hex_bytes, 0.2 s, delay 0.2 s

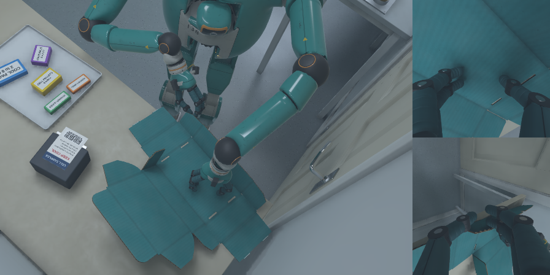R 138 1071 600, 42 72 -56, 68 -66 -33, 13, tips 0 -16 146, 12 15 147, -12 15 147. L 189 1093 344, -6 99 -13, 97 3 -24, 59, tips 0 39 145, 12 -37 146, -12 -37 146. Base. Camera 1963, 15 89 42, 99 -17 0

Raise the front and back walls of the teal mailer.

70B7EC7C47B48767CBE5880080080080080080080080080080080080080080080086D800800800800800800800800800800800800
